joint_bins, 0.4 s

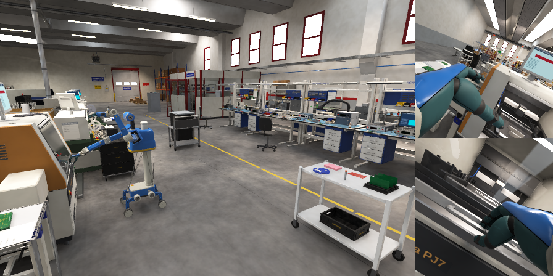R joints 64 30 -68 44 31 -17 64, 846 -140 810, 42 22 -88, 90 0 43, 19, tips 15 30 125, 21 64 126, 4 63 125. L joints 70 89 0 87 80 -79 83, 530 415 1474, 70 -63 -34, -70 -70 -14, 96, tips 15 12 123, 21 -106 124, 4 -106 125. Torso joints 544. Base. Camera 562 3159 1805, -46 -86 -23, -88 48 -1

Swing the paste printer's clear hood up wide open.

127 129 130 131 125 126 129 8 128 133 128 128 121 128 128 122 128 127 129 129 128 129 128 128 255 128 128 128 128 128 128 128 128 128 128 128 128 128
